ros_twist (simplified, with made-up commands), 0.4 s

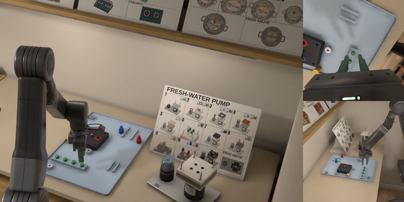R 489 -4 70, -1 -1 -100, -96 -29 1, 30. Base. Camera -711 -540 1219, 81 17 -56, 23 -97 4

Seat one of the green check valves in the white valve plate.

twist: {linear: {x: 0.002, y: 0.007, z: -0.018}, angular: {x: 0.00, y: -0.01, z: 0.01}}
gripper: {position: 0.030}
cmd_vel: {linear: {x: 0.000, y: 0.000}, angular: {z: 0.000}}
